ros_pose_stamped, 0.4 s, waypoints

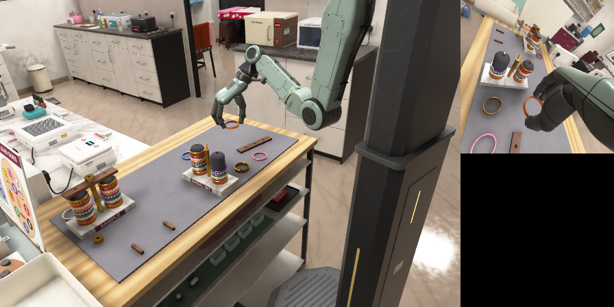R 499 97 177, 1 0 -100, 32 95 0, 54, tips 20 15 149, 28 87 150, 5 89 150, -16 81 146. Base. Camera -454 750 723, 71 -48 -51, -59 -80 -7
pose: {position: {x: 0.4988, y: 0.0969, z: 0.1771}, orientation: {x: 0.162, y: 0.987, z: -0.001, w: 0.006}}
gripper: {position: 0.0536}
thumb: {thumb_x: 0.0197, thumb_y: 0.0153, thumb_z: 0.1488}
index: {index_x: 0.0278, index_y: 0.0874, index_z: 0.1505}
middle: {middle_x: 0.0055, middle_y: 0.0886, middle_z: 0.1502}
ring: {ring_x: -0.0159, ring_y: 0.0809, ring_z: 0.1458}
base: {forward: 0.0000, left: 0.0000, turn_left: 0.000}

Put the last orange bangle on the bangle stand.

pose: {position: {x: 0.3970, y: 0.2210, z: 0.2114}, orientation: {x: -0.051, y: 0.999, z: 0.002, w: -0.001}}
gripper: {position: 0.0390}
thumb: {thumb_x: 0.0197, thumb_y: 0.0193, thumb_z: 0.1484}
index: {index_x: 0.0277, index_y: 0.0848, index_z: 0.1502}
middle: {middle_x: 0.0055, middle_y: 0.0865, middle_z: 0.1499}
ring: {ring_x: -0.0159, ring_y: 0.0817, ring_z: 0.1458}
